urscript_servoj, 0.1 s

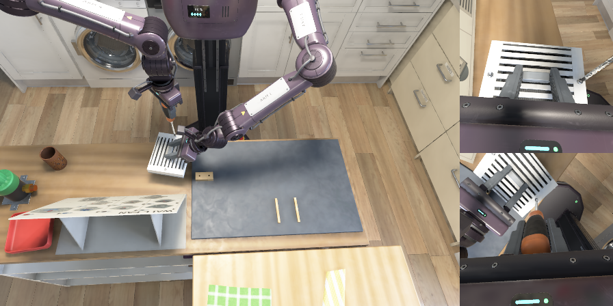R joints 115 41 -119 134 -69 5 49, 333 -144 243, 0 0 -100, -76 -65 0, 29. L joints 77 13 -122 83 -10 17 -117, 400 -155 103, -16 -76 -63, -98 21 0, 39. Torso joints 897. Base. Camera 916 -11 1000, -48 6 -87, 6 100 4
servoj([2.0027, 0.7126, -2.0729, 2.3414, -1.2026, 0.0860, 0.8605]) # right
rq_move(188) # right
servoj([1.3422, 0.2212, -2.1357, 1.4572, -0.1679, 0.2930, -2.0463]) # left
rq_move(164) # left
set_torso([0.897])
set_base([0.000, 0.000, 0.0000])

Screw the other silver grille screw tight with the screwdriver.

servoj([2.0163, 0.7089, -2.0852, 2.3412, -1.1914, 0.0912, 0.4070]) # right
rq_move(255) # right
servoj([1.3390, 0.2148, -2.1384, 1.4512, -0.1699, 0.2878, -2.0478]) # left
rq_move(186) # left
